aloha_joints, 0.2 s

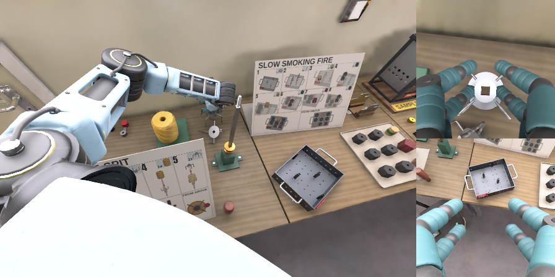R joints 52 127 -53 127 146 -58 28, 352 -352 377, 37 52 -77, 81 -58 0, 53, tips 19 -35 131, 19 34 131, -19 35 131, -19 -35 131. L joints 77 37 -109 77 -133 71 21, 590 318 88, 36 46 -81, 78 -62 -1, 20, tips 19 18 131, 19 -18 131, -19 -21 132, -19 20 132. Torso joints 809. Base. Head 32 57. Camera 112 36 675, 46 28 -84, 52 -85 0
[1.340, 0.644, -1.901, 1.350, -2.328, 1.231, 0.368, 0.18, 0.019, 0.018, 0.131, 0.019, -0.018, 0.131, -0.019, -0.021, 0.132, -0.019, 0.020, 0.132, 0.913, 2.220, -0.918, 2.210, 2.543, -1.015, 0.489, 0.47, 0.019, -0.035, 0.131, 0.019, 0.034, 0.131, -0.019, 0.035, 0.131, -0.019, -0.035, 0.131, 0.809, 0.000, 0.000, 0.000, 0.551, 0.999]

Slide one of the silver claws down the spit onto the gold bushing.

[1.332, 0.527, -1.872, 1.172, -2.283, 1.210, 0.295, 0.18, 0.019, 0.019, 0.131, 0.019, -0.018, 0.131, -0.019, -0.010, 0.128, -0.019, 0.009, 0.128, 0.914, 2.220, -0.919, 2.210, 2.544, -1.015, 0.488, 0.48, 0.019, -0.035, 0.131, 0.019, 0.035, 0.131, -0.019, 0.035, 0.132, -0.019, -0.035, 0.132, 0.809, 0.000, 0.000, 0.000, 0.550, 0.997]
